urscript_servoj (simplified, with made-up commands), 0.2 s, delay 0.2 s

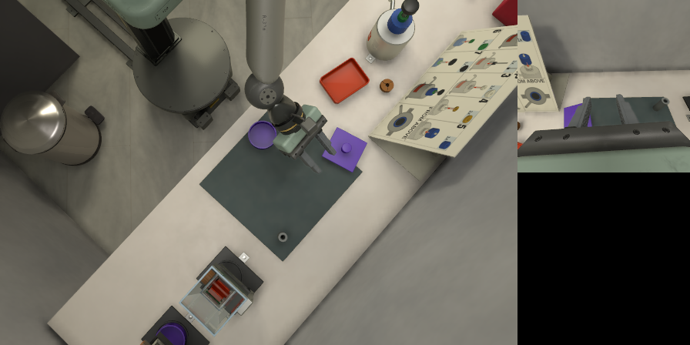R joints -32 49 -52 110 -49 -38 -114, 702 -62 194, 80 1 -60, 5 -100 4, 44. Torso joints 526. Camera 687 -253 1072, -8 8 -99, 74 67 -1
servoj([-0.5518, 0.8476, -0.9135, 1.9127, -0.8638, -0.6640, -1.9915])
rq_move(154)
set_torso([0.526])

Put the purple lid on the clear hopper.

servoj([-0.6706, 1.0400, -0.8782, 1.9240, -0.5356, -0.6995, -2.1118])
